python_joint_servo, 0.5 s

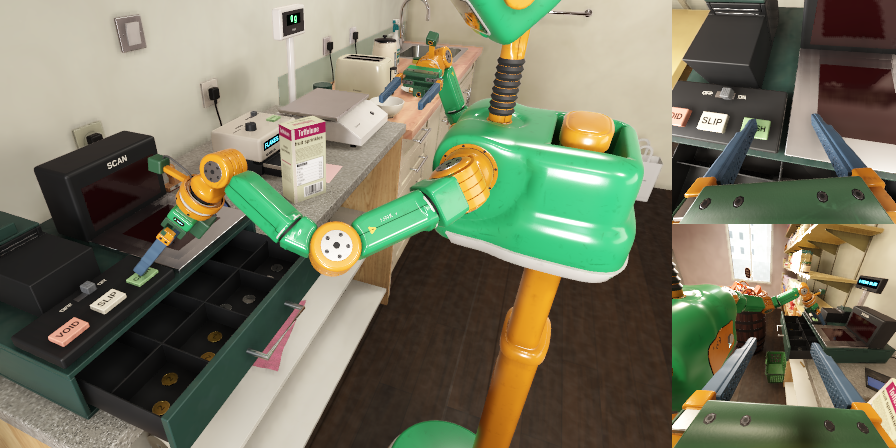R joints 34 49 19 118 -46 90 -24, 273 -112 309, 6 98 -21, 100 -5 1, 80. L joints 58 51 -23 76 -136 83 17, 528 396 142, 63 18 -76, 28 -96 0, 80. Torso joints 872. Camera -33 816 590, 38 -76 -53, -89 -45 0
right.servo_j([0.586, 0.861, 0.340, 2.067, -0.807, 1.568, -0.412])
right.gripper.move(0.080)
left.servo_j([1.007, 0.893, -0.396, 1.334, -2.379, 1.441, 0.293])
left.gripper.move(0.080)
torso.move(0.872)

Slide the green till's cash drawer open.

left.servo_j([0.782, 1.159, -0.204, 1.625, -2.134, 1.532, 0.346])
